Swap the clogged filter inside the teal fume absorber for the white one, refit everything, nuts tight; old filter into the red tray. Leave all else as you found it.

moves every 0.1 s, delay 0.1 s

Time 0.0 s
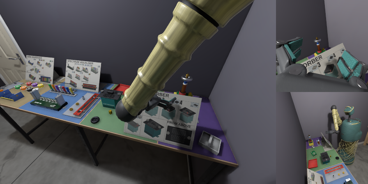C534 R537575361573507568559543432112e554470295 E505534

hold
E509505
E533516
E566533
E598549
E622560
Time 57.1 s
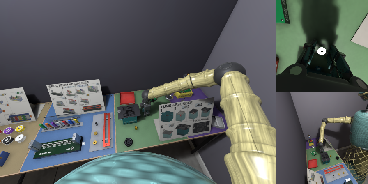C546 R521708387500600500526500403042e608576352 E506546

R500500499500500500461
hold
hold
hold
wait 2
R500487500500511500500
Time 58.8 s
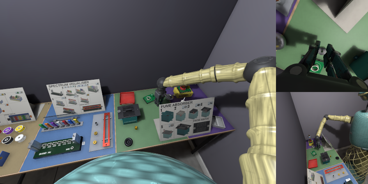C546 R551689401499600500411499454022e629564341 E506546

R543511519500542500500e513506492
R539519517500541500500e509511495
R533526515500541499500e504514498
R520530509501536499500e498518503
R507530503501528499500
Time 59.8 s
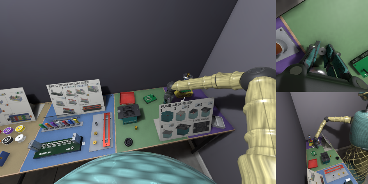C546 R573708411500600500414500551022e632575340 E506546

R500501500500500500520
hold
R500501500
hold
hold
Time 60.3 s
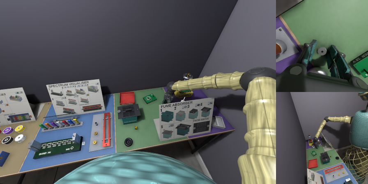C546 R573708411500600500414500551042e632575339 E506546

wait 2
R499486500500502500500
R496472499500504500500e506483495
R485463495500505500500e502476497
R473462490500506500500e497475500
R462465488500507500500e490475504
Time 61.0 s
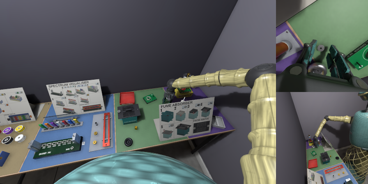C546 R570698410499600500417499555042e633568338 E506546

R457471485499508500500e485479507
R455476485499508500500e481481509
R454478484499507500500e479483510
R453480483499507500500e476484511
R453482483500507500500e475486511
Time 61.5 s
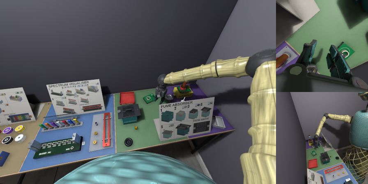C546 R547682402500600500426499567042e625556342 E506546

R452483484500507500500e474487511
R452485484499507500500e473489511
R451486483499507500500e470488511
R451487483500507500500e468489511
R451488483500508500500e466491511
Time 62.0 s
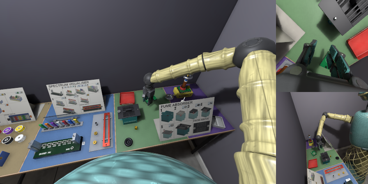C546 R521674392500600500436500576042e610548348 E506546

R451489483500508501500e466492510
R451491483500507501500e465493509
R451492483500507500500e462495509
R450493483500507500500e462496508
R450496483500507500500e459499508
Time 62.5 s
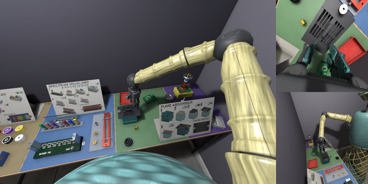C546 R494668382500600500447500585042e589544353 E506546

R450500482500507500500e458501507
R453504483500507501500e459503506
R463511487500506501500e466507505
R475515492500504501500e475510504
R488511495500502501500e487509503
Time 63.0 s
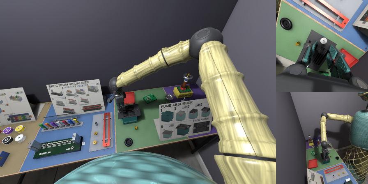C546 R469669373500600501459500591042e567545356 E506546

R497504499500501500500
R501501500
hold
hold
hold
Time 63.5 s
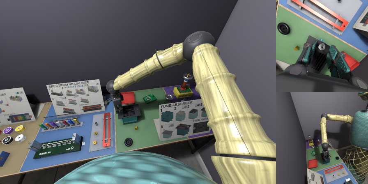C546 R465673372500600500461500592042e563547357 E506546

R500510500
R501519500
R500520500
R500514500e499511502
R500508499
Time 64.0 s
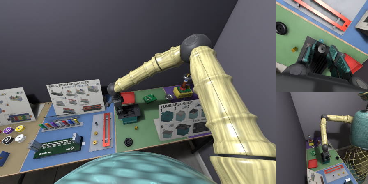C546 R466679372500600500461500592042e561550358 E506546

hold
hold
R500500500500500500460
R500500500500500500460
R500500500500500500461
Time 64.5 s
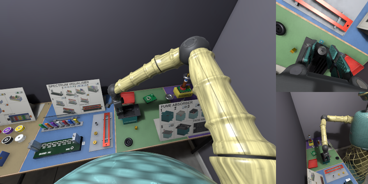C546 R466681372500600500461500592039e562552358 E506546

hold
hold
hold
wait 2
R500499500500479500500e504505501
R500499500500457500500
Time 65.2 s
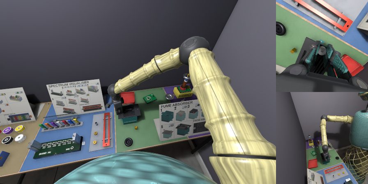C546 R465681372500600500461500592022e561552358 E506546

R501499500500450501500e508507501
R501499500500450501500e509509501
R500499500500450500500e509509501
R500499500500449500500e508509501
R500499500500449500500e507507501
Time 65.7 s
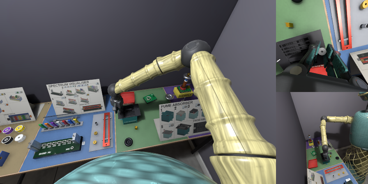C546 R466681371500600500404500526022e565556359 E506546

R500499500500450501500e506507501
R500499500500450501500e505507501
R500499500500449501500e504508501
R500499500500449501500e506506500
R500499500500450501500e505505500
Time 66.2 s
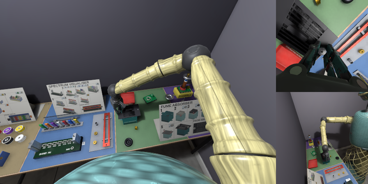C546 R465681371500600500424500434022e567561359 E506546

R500499500500450500500e506505500
R500499500500449500500
R500499500500449500500e505504500
R500499500500450500500
R500499500500449501500e504504500
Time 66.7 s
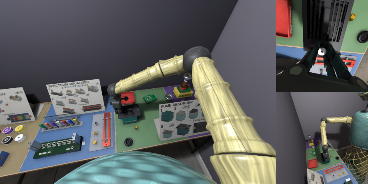C546 R466680371500600500512500401022e569563359 E506546

R500500500500449501500e505505500
R500499500500450500500e504504500
R500499500500450500500e504504500
R500499500500450500500e504503500
R500500500500449501500
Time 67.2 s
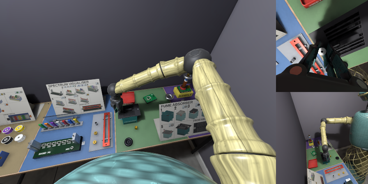C546 R465680371501600500589499454022e570565360 E506546

R500500500500449501500e503501500
R500499500500450501500e505504500
R500499500500450501500e504503500
R500499500500449501500e504504500
R500499500500449501500e503504500
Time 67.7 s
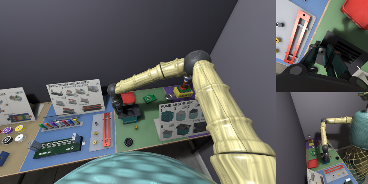C546 R465681371501600500588500548022e571567360 E506546

R500499500500453501500e502503500
R500500500500471500500
hold
R500500500500499500500
hold
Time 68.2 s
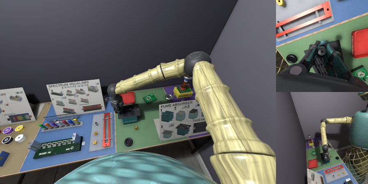C546 R465681371500600500541500591022e572568360 E506546

R500500500500500500514
hold
hold
hold
R499499500500504500500
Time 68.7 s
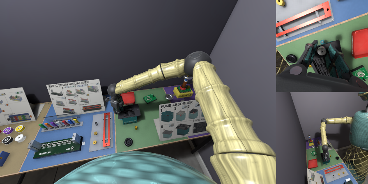C546 R465681372500600500541500591036e572568360 E506546

R500499500500522500500e500500500
R500500500500541500500e501500500
R500500499500549500500e499499500
R500500499500551500500e498498500
R500500500500551500500e499499500
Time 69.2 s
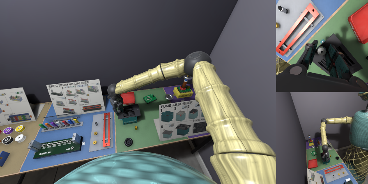C546 R465681371500600500581500558036e571568360 E506546

R500499500500551500500
R500500500500551500500e497497500
R499499500500551500500
R499500500500551500500e499498500
R500499500500551500500
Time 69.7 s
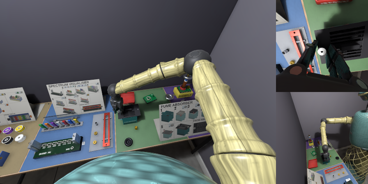C546 R465681371500600500593500464036e570566360 E506546

R501500500500551500500e499499500
R500500500500550500500
R500501499499551500500e497498500
R500499500499551500500e497497500
R499500500500551500500e496496500
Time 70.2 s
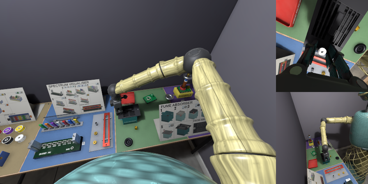C546 R465681371500600500522500402036e570564360 E506546

R499500500500551500500e495496500
R500499499500550500500e498494499
R500499500500550500500e498493499
R500500500500551500500e495495500
R500500500499551500500
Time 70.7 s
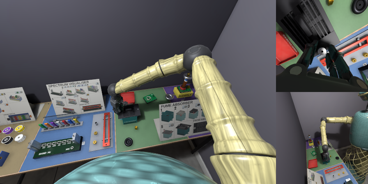C546 R465680372499600500432500427036e568561359 E506546

R500500499499551500500e497493499
R500499500500551499500e497494499
R500499500500551499500
R500500500500551500500e495491499
R499501499500551500500e496494499
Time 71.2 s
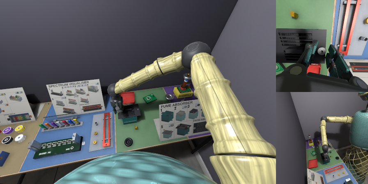C546 R465681371500600500401500517036e565557359 E506546

R500500500500551500500e495493499
R500499500500551500500e494492499
R500499500500548500500
R500500500500529500500
R500500500500509500500
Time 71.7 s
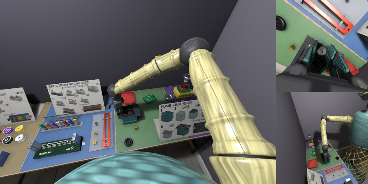C546 R465681371500600500458500591036e561553358 E506546

hold
R500499500500500500464
hold
hold
hold
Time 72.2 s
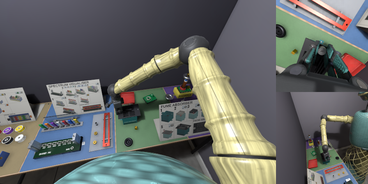C546 R465681371500600500466500594023e561552358 E506546

R500500500500496500500e503505501
R500500500500478500500e506507501
R500500500500459500500e507508501
R500500500500451500500e507511502
R499500500500450501500
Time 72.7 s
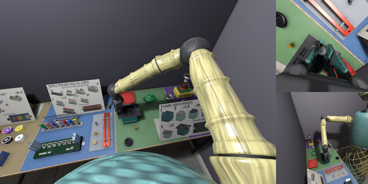C546 R465680371500600500437500577022e563554358 E506546

R499500500500449501500e506508501
R499500500500449500500e507510501
R499500500500449500500e506509501
R500500500500449500500e504508501
R500500500500449501500
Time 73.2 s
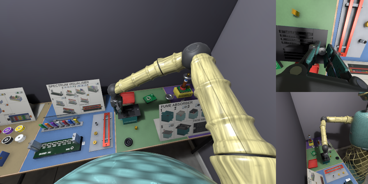C546 R465681371500600500400500491022e566559359 E506546

R500500500500449501500e505505500
R499500500500449500500e504509501
R499500500500449500500
R499500500500449501500e505504500
R499500500500449501500e507506500
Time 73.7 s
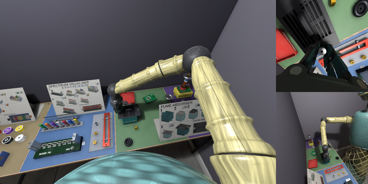C546 R465681371500600500453500412022e567562359 E506546

R500500500500449501500e506506500
R500500500500449501500e505505500
R499500500500449500500e502507501
R499500500500449500500
R499500500500449501500e503504500
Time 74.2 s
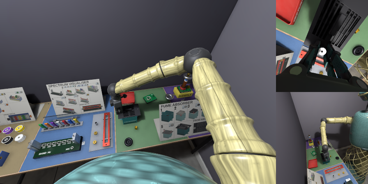C546 R465681371500600500547500412022e570565360 E506546

R500500500500449501500e503507500
R500500500500449500500e503505500
R500500500500449500500
R499500500500449501500e503503500
R499500500500449501500e505505500
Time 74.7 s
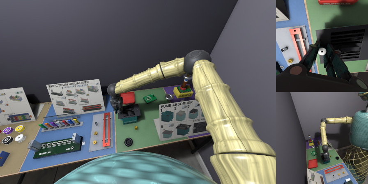C546 R465680371501600500599499490022e570566360 E506546

R499500500500449501500e503503500
R500500500500448501500e502503500
R499500500500449500500e503504500
R499500500500453500500
R499500500500471501500e502502500
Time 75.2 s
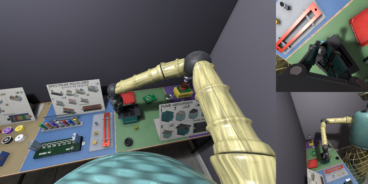C546 R465680371501600500563500577022e572568360 E506546

R499500500500490501500
hold
hold
R499500500500501500514
hold
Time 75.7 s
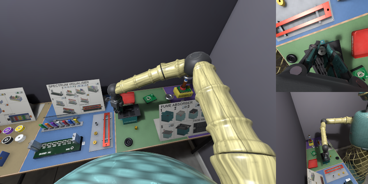C546 R465680371500600500541500591022e572568360 E506546

hold
hold
R501500499500512500500
R501500499500532500500e500500500
R500500500500546500500
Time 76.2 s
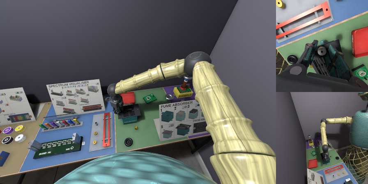C546 R465681371500600500548500588036e571568360 E506546

R500500500500551500500e499499500
R499499500500551500500
R500500500500551500500e499498500
R500500500500551500500e500499500
R500500500500551500500e499498500
